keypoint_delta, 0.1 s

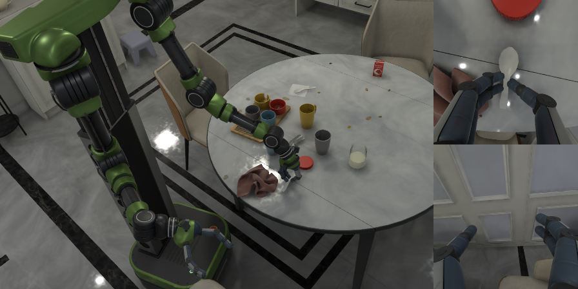R -165 1074 596, 71 26 -65, -67 0 -74, 100, tips 0 -59 145, 12 58 146, -12 58 146. L 114 1404 1133, 0 100 0, 80 0 -60, 4, tips 0 11 145, 12 -10 147, -12 -10 146. Base. Camera 2188, -10 71 70, 99 15 0

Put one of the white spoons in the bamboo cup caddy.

R499500500504499504498499497t500500500i500500500m500500500 L486460527494500500506500500t500475486i500521489m500520490
